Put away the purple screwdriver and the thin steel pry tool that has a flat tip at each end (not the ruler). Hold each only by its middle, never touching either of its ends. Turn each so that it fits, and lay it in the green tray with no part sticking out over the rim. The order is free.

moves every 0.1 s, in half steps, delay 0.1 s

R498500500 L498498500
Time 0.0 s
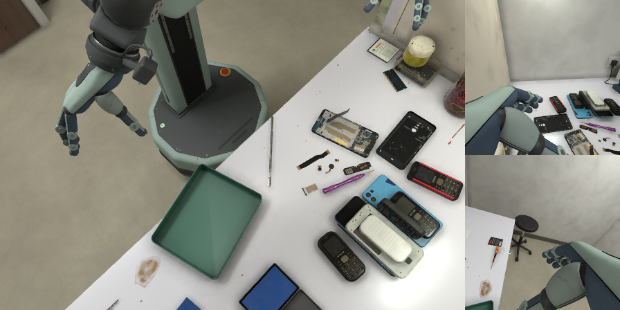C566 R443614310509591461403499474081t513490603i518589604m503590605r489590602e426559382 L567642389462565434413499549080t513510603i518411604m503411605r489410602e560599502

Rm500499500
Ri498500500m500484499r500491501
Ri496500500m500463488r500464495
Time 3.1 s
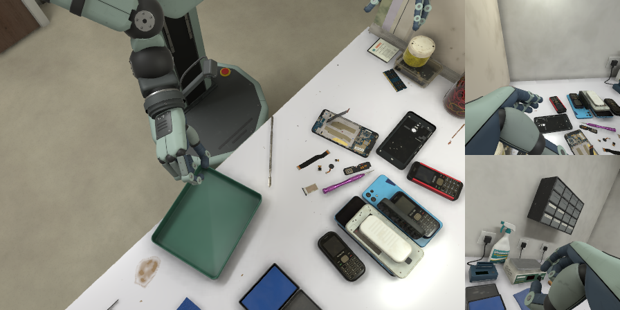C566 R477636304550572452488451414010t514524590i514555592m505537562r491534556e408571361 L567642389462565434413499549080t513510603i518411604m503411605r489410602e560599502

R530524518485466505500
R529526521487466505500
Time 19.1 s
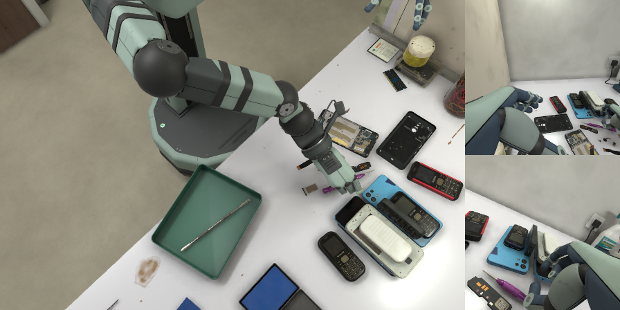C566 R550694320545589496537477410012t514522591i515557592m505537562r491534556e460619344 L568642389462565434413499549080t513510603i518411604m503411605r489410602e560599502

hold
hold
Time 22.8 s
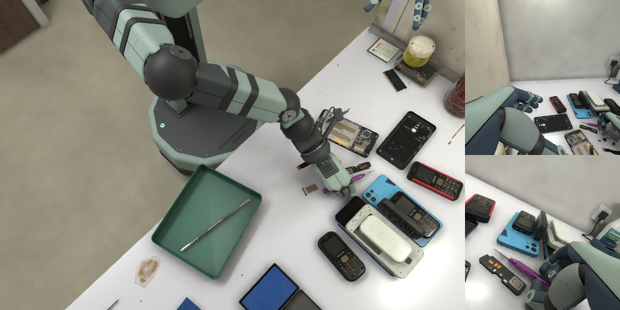C566 R549702322542591497537480409004t515527590i515550592m505536562r491534556e462623345 L567642389462565434413499549080t513510603i518411604m503411605r489410602e560599502

Rt500502500i501495500
Rt499503500i500495500
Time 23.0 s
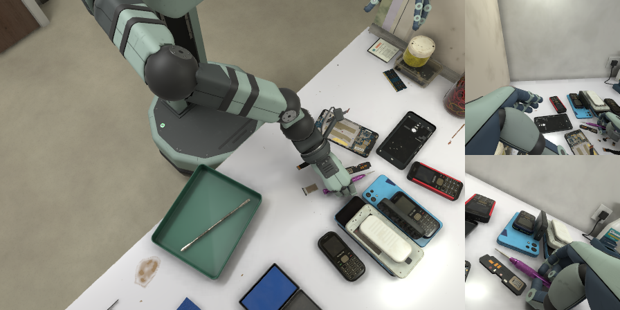C566 R549702321542591497537480409002t515527590i516547592m505536562r491534556e462623345 L567642389462565434413499549080t513510603i518411604m503411605r489410602e560599502

Rt500499500i500499499
Rt500502499i501498498m500500499r500500498
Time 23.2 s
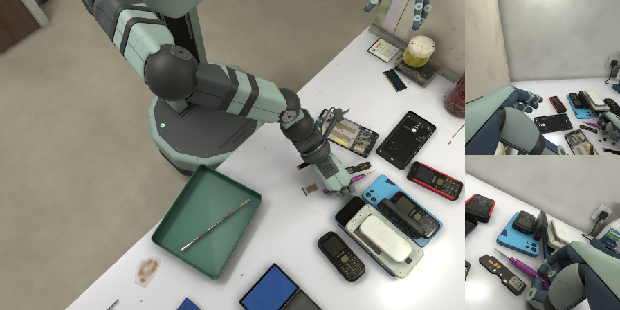C566 R549702321542591497537480409001t515528590i516546592m505536562r491534556e462623345 L567642389462565434413499549080t513510603i518411604m503411605r489410602e560599502

Ri501497498m500500497
R496498501t500504499i501496498r500500497
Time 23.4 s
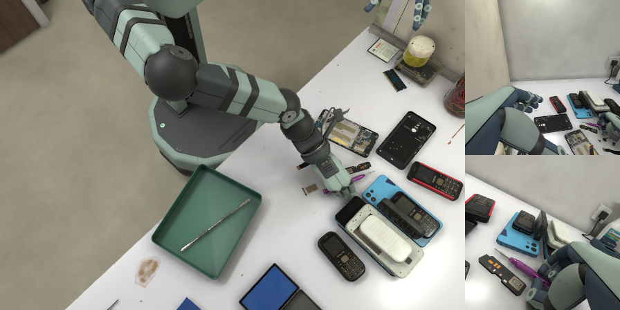C566 R549702321542591497537480409001t515528590i516546591m505537561r491534554e462623345 L567642389462565434413499549080t513510603i518411604m503411605r489410602e560599502

R496490501m500500497
R498482500i500497499m500500497r500500498
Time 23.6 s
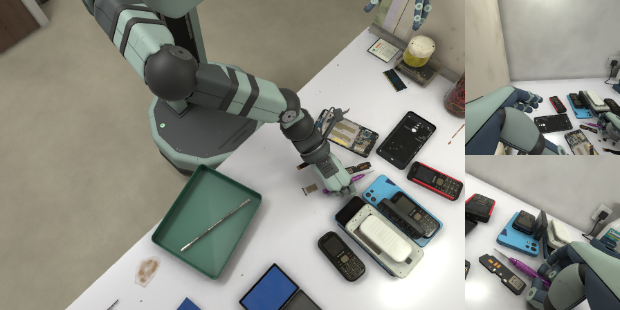C566 R549702321542591497537480409001t515528590i516546591m505537559r491534553e462623345 L567642389462565434413499549080t513510603i518411604m503411605r489410602e560599502

R498474500t500502499i500498499r500500498
R498466500r500501498
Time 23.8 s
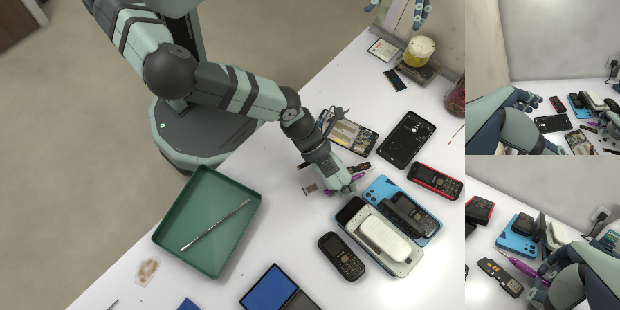C566 R549699321542591497537480409001t515528590i516546592m505537557r491534552e461621344 L567642389462565434413499549080t513510603i518411604m503411605r489410602e560599502

R498464498
R498466498i500498499
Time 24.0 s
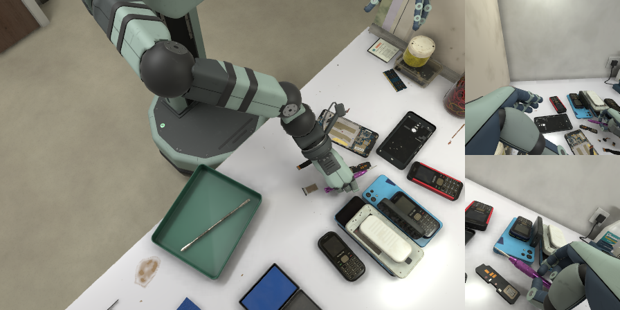C566 R549695321542591497537480409001t515528590i516546592m505537557r491534550e461619344 L567642389462565434413499549080t513510603i518411604m503411605r489410602e560599502

R496474501
R498482502
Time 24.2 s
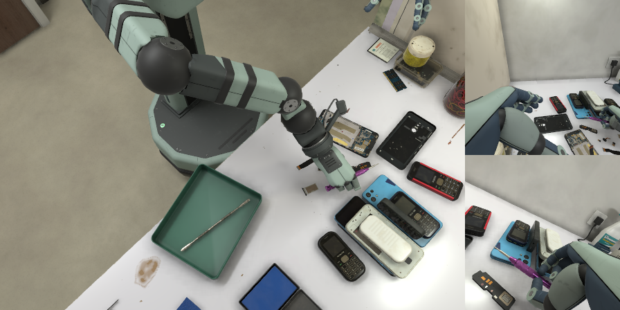C566 R549692321542591497537480409001t515528590i516546592m505537557r491535550e460617344 L567642389462565434413499549080t513510603i518411604m503411605r489410602e560599502

hold
R498498500
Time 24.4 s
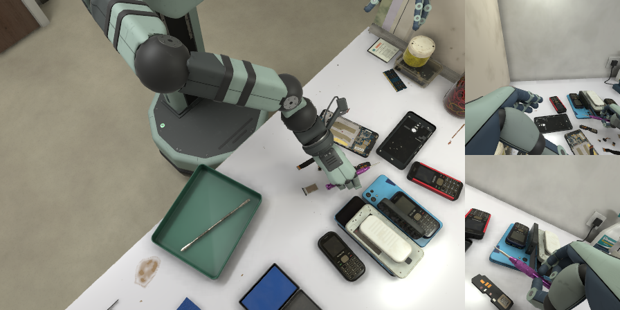C566 R549691321542591497537480409001t515528590i516546592m505537557r491535550e460617344 L567642389462565434413499549080t513510603i518411604m503411605r489410602e560599502

hold
R494496499498500500500
R481486498493500497500
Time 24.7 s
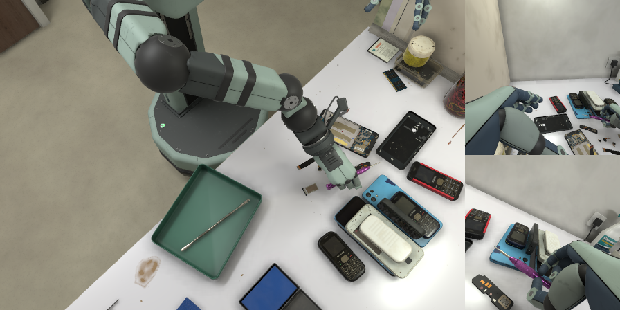C566 R549691321542591496537479409001t515528590i516546592m505537557r491535550e460616344 L567642389462565434413499549080t513510603i518411604m503411605r489410602e560599502

R462476494487500495500
R436466489478498490500
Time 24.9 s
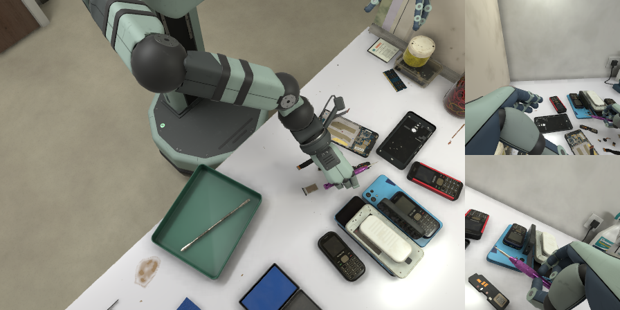C566 R547689321543590494537476410001t515528590i516546592m505537557r491535550e459615344 L568642389462565434413499549080t513510603i518411604m503411605r489410602e560599502

R413464485471496488500
R400470482471496488500
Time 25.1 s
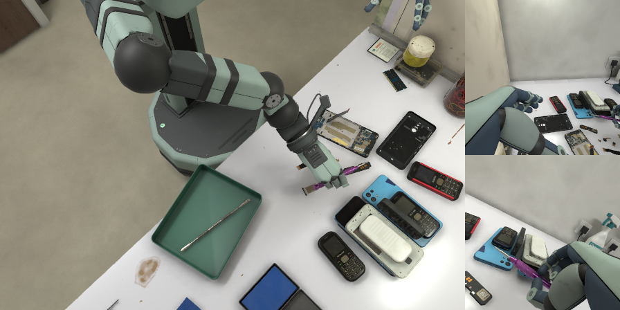C566 R539686319547587485537466413001t515528590i516546592m505537557r491535550e453612341 L568642389462565434413499550080t513510603i518411604m503411605r489410602e560599502

R396478481473496487500
R398488482478496490500
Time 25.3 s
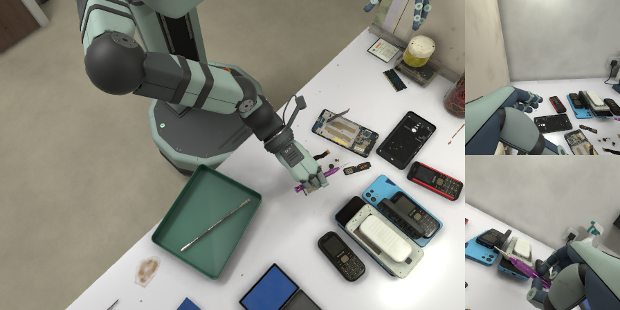C566 R528682317551583477536455418001t515528590i516546592m505537557r491535550e445608339 L567642389462565434413499550080t513510603i518411604m503411605r489410602e560599502

R403494483484496493500t500504499i500497499
R404496481i500496499m500500499e471462508
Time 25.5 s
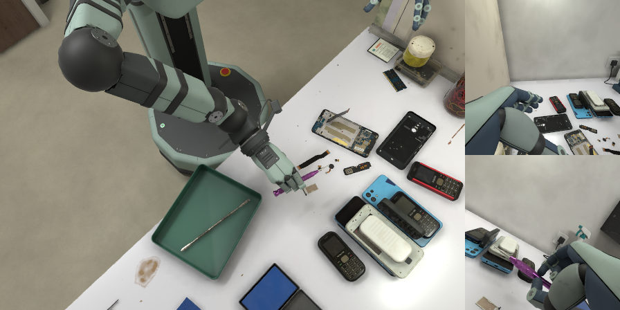C566 R517682315554579471536448423001t515528590i516546592m505537557r491535550e437604338 L567642389462565434413499550080t513510603i518411604m503411605r489410602e560599502

R398496478500496498500i501496498r500501499e471470506
R393500477506496501500i501496498m500501498
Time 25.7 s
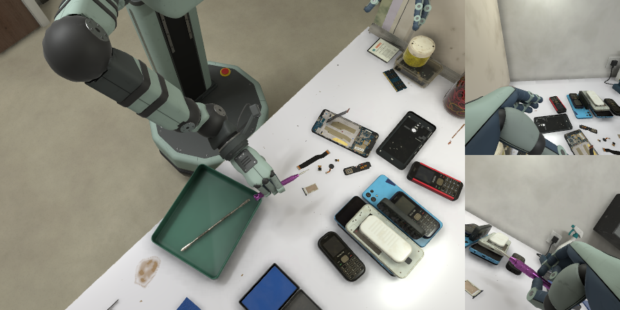C566 R507681312555578470536446424000t515528590i516546592m505537556r491535550e434599339 L567642389462565434413499550080t513510603i518411604m503411605r489410602e560599502

R393502477511496504500t501505498
R394504479516496507500t501504498r500500499
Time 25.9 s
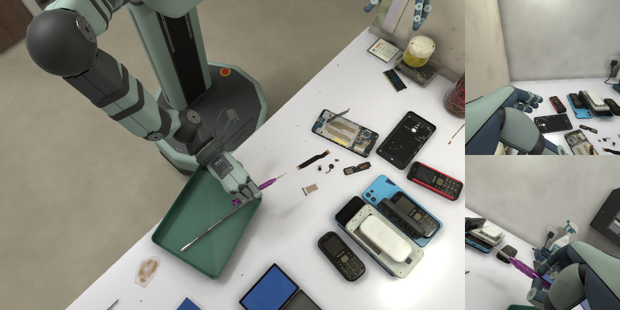C566 R492682309554580475539450422001t515528590i516546592m505537555r491536549e425596339 L567642389462565434413499550080t513510603i518411604m503411605r489410602e560599502

R394506479520496510500t501503499i500497499
R402514479523496512500m500499501r500499501
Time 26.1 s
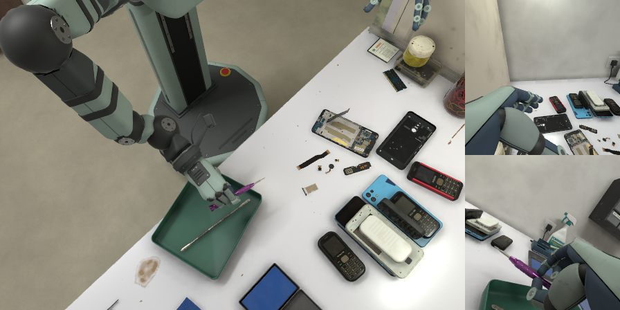C566 R480682307551584482541457420001t515528590i516546592m505538555r491535549e417593341 L567642389462565434413499550080t513510603i518411604m503411605r489410602e560599502

R414524481525498513500m500499502
R442538487525498513500
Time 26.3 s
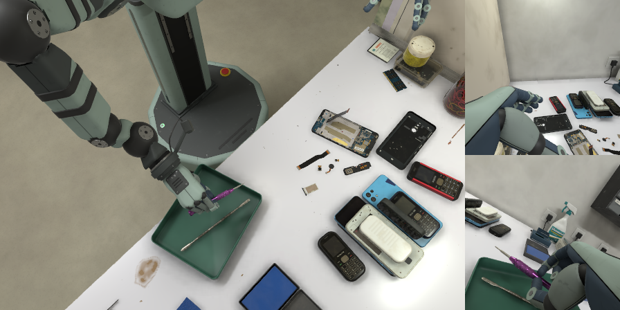C566 R470685305547588491544467417001t515528591i516545592m505537556r491535550e413591342 L567642389462565434413499549080t513510603i518411604m503411605r489410602e560599502

R476548495521500512500
R494552499514500507500
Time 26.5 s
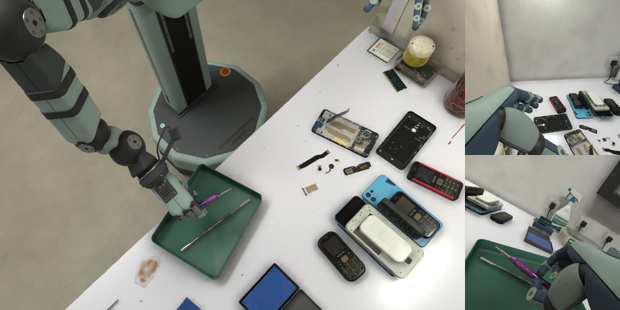C566 R467689305544590497546474415000t515528591i516545592m505536556r491535550e413591342 L567642389462565434413499549080t513510603i518411604m503411605r489410602e560599502

R498548502507500503500
R498538502
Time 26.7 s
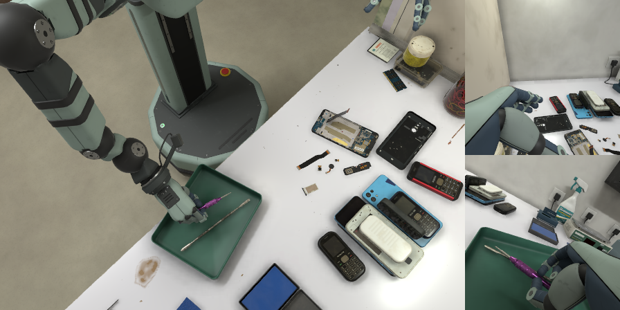C566 R467695305542591501546479414000t515528591i516546592m505536556r491535550e415594340 L567642389462565434413499549080t513510603i518411604m503411605r489410602e560599502

R498528500t500503499
R498514502t500501499i500499499
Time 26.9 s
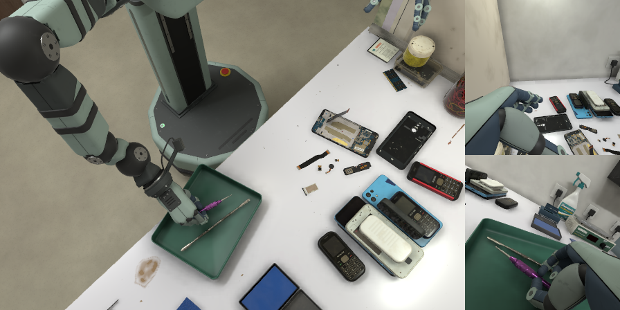C566 R467699305542591501546480414000t515528591i516546592m505536556r491535550e415598338 L567642389462565434413499549080t513510603i518411604m503411605r489410602e560599502

R500500502t500499500i500501500
hold
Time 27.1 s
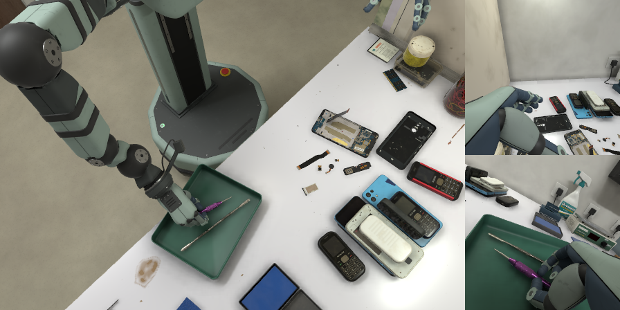C566 R467700305542591501546479414001t515528591i515546592m505536556r491535550e415600338 L567642389462565434413499549080t513510603i518411604m503411605r489410602e560599502

Rt500499500i500501500
Rt500498500i500502500
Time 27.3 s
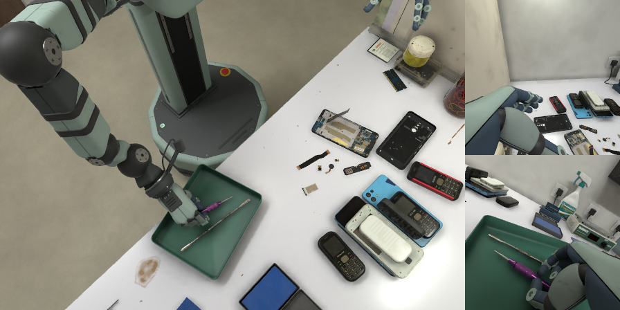C566 R467700305542591501546479414002t515527591i516546592m505536556r491535550e415600338 L567642389462565434413499549080t513510603i518411604m503411605r489410602e560599502

Rt500495500i499507500m500500502r500499503
Rt500495500i499508499r500499504
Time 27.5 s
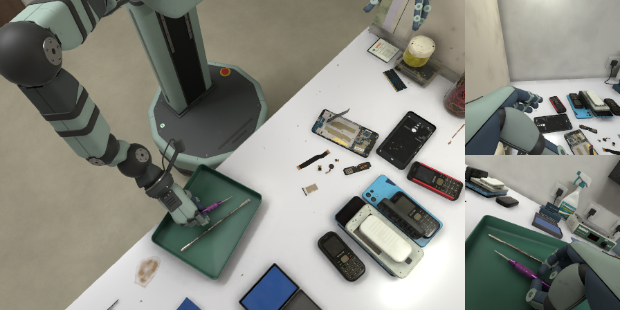C566 R467700305542591501546479414003t515526590i516548592m505537557r491535550e415599338 L567642389462565434413499549080t513510603i518411604m503411605r489410602e560599502

Rt499497500m500500502r500500504
R498498502t499500500m500500504
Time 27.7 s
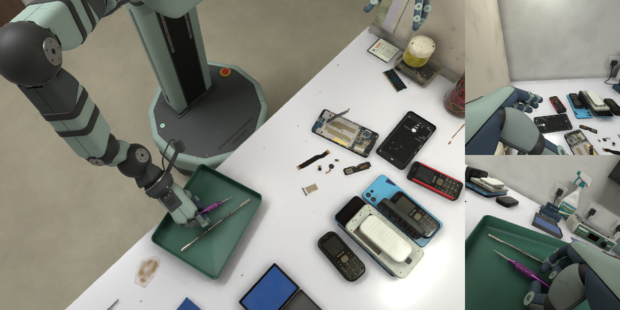C566 R467700305542591501546479414010t515522590i515554592m505536558r491534554e415599338 L567642389462565434413499549080t513510603i518411604m503411605r489410602e560599502

Rt500502500
Rr500500501
R500498502t500501500
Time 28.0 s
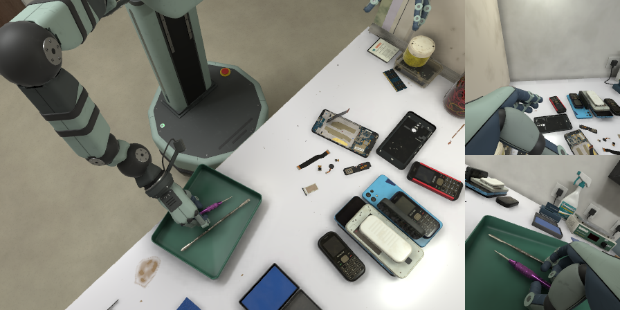C566 R467700305542591501546479414009t514524590i515555591m505536562r491534555e415599338 L567642389462565434413499549080t513510603i518411604m503411605r489410602e560599502

Rm500500501
hold
R498492502
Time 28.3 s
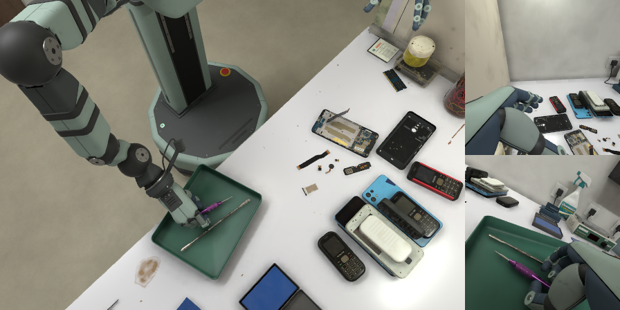C566 R467700305542591501546479414009t514524591i515555591m505536562r491534555e415599338 L567642389462565434413499549080t513510603i518411604m503411605r489410602e560599502

R498476502
R499456504498500500500
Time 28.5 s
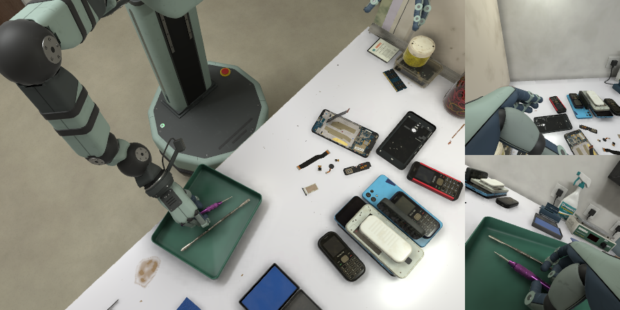C566 R467698305542591501546479414009t514524591i515555591m505536562r491534555e415597339 L567642389462565434413499549080t513510603i518411604m503411605r489410602e560599502

R499432506493500497500
R496420511487500495500t500496500i500503500
